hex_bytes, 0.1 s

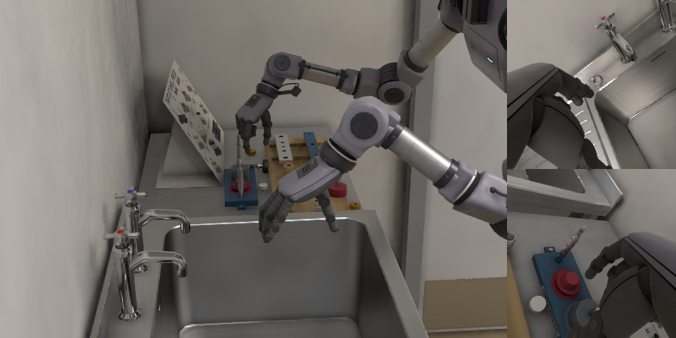R -17 796 1998, -1 100 0, -73 -1 -68, 41, tips 15 8 125, 24 84 126, 5 43 73, -11 40 65, -27 38 59. L 63 630 1188, 0 100 0, 100 0 4, 96, tips 15 12 123, 26 -105 124, 5 -106 125, -16 -106 122, -40 -102 103. Base. Camera 923, -1 40 92, 100 3 0

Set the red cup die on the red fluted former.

8F977980A8058017BF93E8008008008008008008008008008008008008047FE812800800800800800800000800800800800800800800800800800800800800800800800800800
